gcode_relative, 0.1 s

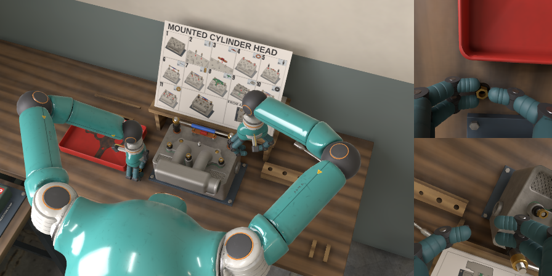R 472 -162 181, 0 0 -100, -37 93 0, 27, tips 0 -23 129, 12 21 131, -12 22 131. L 412 203 2, 0 0 -100, 100 -9 0, 10, tips 0 15 129, 12 -12 130, -12 -12 131. Base. Camera -427 -299 1531, 55 17 -82, 27 -96 -2

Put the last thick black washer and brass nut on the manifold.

T1 G91 G1 X8.2 Y-18.9 Z-5.8 A0.2 B0.1 C3.0 S27.4
T2 G91 G1 X0.0 Y0.0 Z0.0 A0.0 B0.0 C0.0 S0.0
